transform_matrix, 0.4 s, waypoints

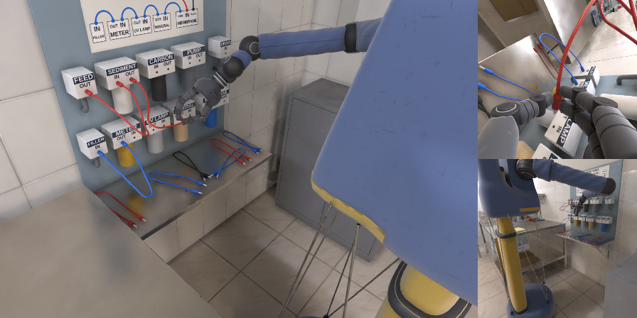R 782 78 1076, 25 72 -65, 47 49 73, 7, tips 0 -17 176, 15 11 178, -15 14 178. Base. Camera -124 678 1644, 58 -58 -57, -69 -73 4
matrix: -0.844 0.472 0.254 0.782 0.492 0.495 0.716 0.078 0.212 0.730 -0.650 1.076; gripper: 0.007; thumb: 0.000 -0.017 0.176; index: 0.015 0.011 0.178; middle: -0.015 0.014 0.178
base: 0.000 0.000 0.000

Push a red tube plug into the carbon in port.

matrix: -0.970 0.156 0.186 0.803 0.233 0.812 0.535 0.072 -0.068 0.562 -0.824 1.164; gripper: 0.000; thumb: 0.000 -0.001 0.169; index: 0.015 0.000 0.173; middle: -0.015 0.001 0.173
